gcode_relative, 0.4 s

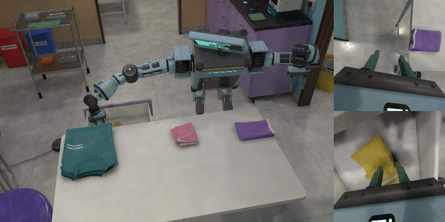R 316 -801 729, 14 17 -98, 9 -98 -16, 36. L 424 384 1028, 37 -3 -93, -9 -100 0, 55. Base. Camera 1879 -402 2172, -76 2 -65, 6 100 -5

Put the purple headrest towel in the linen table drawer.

T1 G91 G1 X1.5 Y27.3 Z53.5 A-1.2 B1.0 C-0.1 S36.1
